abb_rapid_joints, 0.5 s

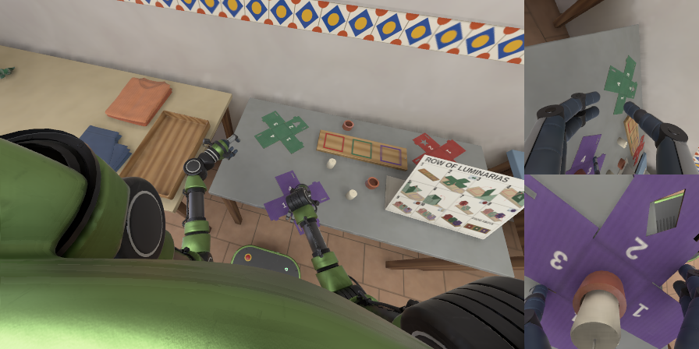R joints -32 -8 94 -31 -57 -128, 424 -61 1, 1 0 -100, -99 17 -1, 126, tips 0 -93 134, 12 91 135, -12 89 137. L joints 25 -13 105 87 -46 88, 552 273 173, 73 -22 -65, 58 -30 76, 33, tips 0 26 146, 12 -24 146, -12 -24 146. Torso joints 723. Base. Camera 92 17 908, 43 12 -90, 27 -96 0
T_ROB_R: MoveAbsJ [-32.4,-8.4,93.9,-31.1,-57.2,-127.5], vmax, fine, tool0;
T_ROB_R: g_MoveTo 126.1;
T_ROB_R: Set_thumb [0.0,-93.4,133.5];
T_ROB_R: Set_index [11.5,91.4,135.3];
T_ROB_R: Set_middle [-11.5,88.8,137.0];
T_ROB_L: MoveAbsJ [24.8,-13.2,105.1,87.4,-46.4,87.8], vmax, fine, tool0;
T_ROB_L: g_MoveTo 32.8;
T_ROB_L: Set_thumb [0.0,25.6,145.8];
T_ROB_L: Set_index [11.5,-24.3,146.4];
T_ROB_L: Set_middle [-11.5,-24.3,146.4];
Set_torso [722.6];
Set_base [0.0,0.0,0.0];

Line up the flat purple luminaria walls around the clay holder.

T_ROB_R: MoveAbsJ [-31.9,-9.2,98.9,-28.5,-60.4,-131.5], vmax, fine, tool0;
T_ROB_R: Set_thumb [0.0,-93.8,133.1];
T_ROB_R: Set_index [11.5,92.7,135.0];
T_ROB_R: Set_middle [-11.5,89.9,137.0];
T_ROB_L: g_MoveTo 32.3;
T_ROB_L: Set_index [11.5,-24.0,146.4];
T_ROB_L: Set_middle [-11.5,-24.0,146.4];
Set_base [0.1,-0.2,0.0];
